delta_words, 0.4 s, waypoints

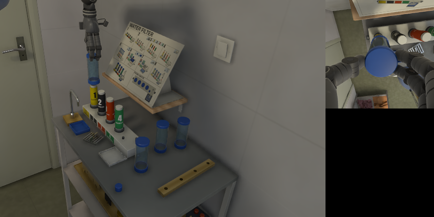R -301 476 1275, 2 100 -2, 47 -2 -88, 48, tips 0 -35 177, 15 36 178, -15 35 178. Base. Camera 814, 4 51 86, 100 -8 0

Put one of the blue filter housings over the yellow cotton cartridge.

R left 1 down 74 away 4 tipaway 0 close 15t500521494i500483496m500483496 B500500500
